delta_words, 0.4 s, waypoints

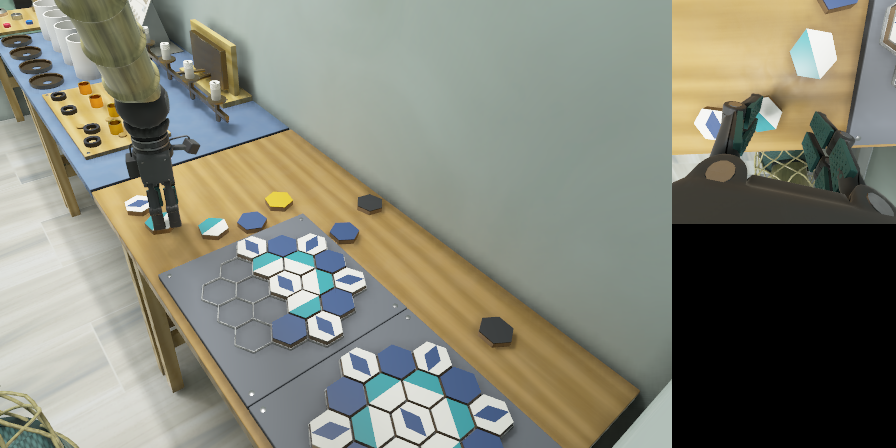R -305 625 772, 0 100 0, 32 0 -95, 64. Base. Camera 1488, 4 64 77, 100 -6 0

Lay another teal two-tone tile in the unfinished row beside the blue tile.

R left 25 down 14 away 24 cw 3 B500500500
